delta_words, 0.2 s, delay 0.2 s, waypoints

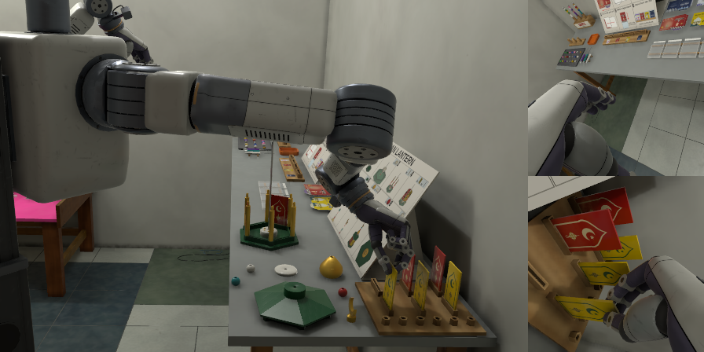R 276 438 926, 3 81 -59, 100 0 6, 0, tips 15 41 124, 23 54 125, 6 54 126, -10 40 61, -21 40 55. L -372 124 1497, 0 100 0, -63 0 -77, 96, tips 15 12 123, 21 -106 124, 4 -106 125, -13 -107 122, -28 -104 102. Base. Camera 528, 1 27 96, 100 -4 0

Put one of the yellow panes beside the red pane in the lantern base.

R left 4 up 26 away 15 tipaway 0 open 1t502518493i499493497m499490495r500500497l500500498 L right 0 B500500500
